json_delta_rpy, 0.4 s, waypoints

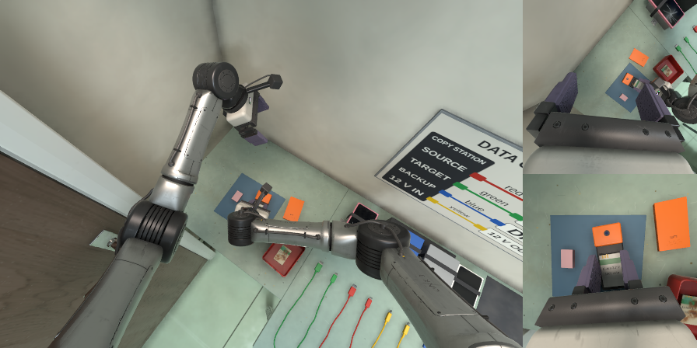R 454 -12 50, 53 -27 -81, -45 -89 0, 33. L 610 -34 290, -7 -53 -85, -99 13 0, 94. Head -5 66. Camera 219 -5 846, 41 -3 -91, -8 -100 0

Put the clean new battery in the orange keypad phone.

{"right": {"position": {"x": 0.0, "y": -0.1, "z": -6.0}, "rotation": {"roll": 6.5, "pitch": 1.7, "yaw": 0.0}, "grip": 0.20}, "left": {"position": {"x": 0.3, "y": 0.7, "z": -0.9}}}
